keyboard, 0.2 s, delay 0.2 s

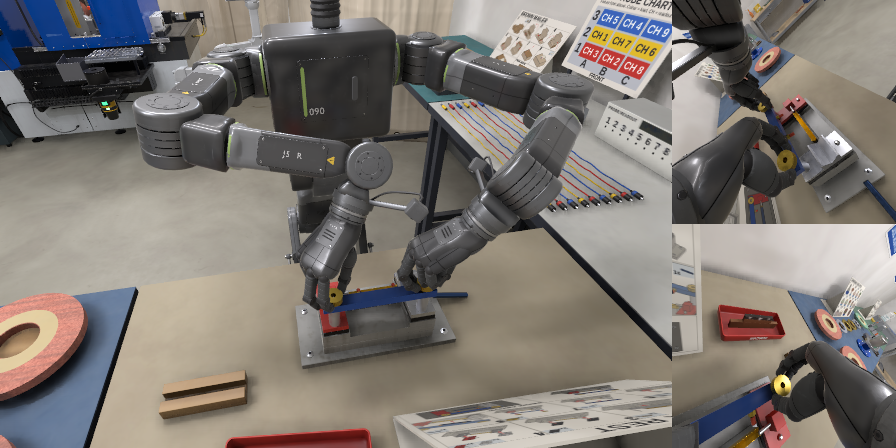R -18 478 398, 0 100 1, -66 0 -75, 24, tips 13 26 124, 24 65 125, 7 66 125, -10 43 56, -22 42 51. L 142 478 427, 0 100 0, 100 0 9, 24, tips 14 -28 124, 23 -67 125, 7 -67 125, -10 -43 56, -22 -42 51. Base. Camera 638, -2 63 78, 100 3 0

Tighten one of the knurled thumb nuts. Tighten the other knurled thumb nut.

R> s1 e4 x13 thumb -3 -15 3 index 1 6 1 middle 1 6 2 L> a1 e4 x13 thumb 0 17 5 index 1 -9 2 middle 0 -7 2
